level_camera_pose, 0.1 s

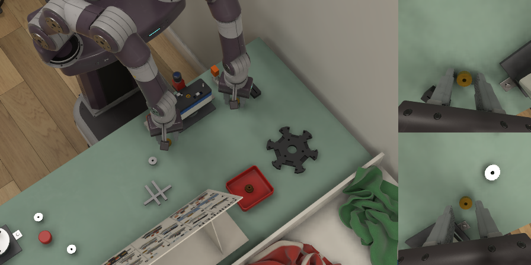R -146 1786 844, 0 100 1, -97 0 -22, 38. L 61 1815 981, 1 100 -1, -96 1 27, 38. Base. Camera 1833, -3 90 43, 100 3 0
R464946461500600501403500478038 L515954495501600499404501527038 B500500500

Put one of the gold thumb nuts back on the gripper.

hold
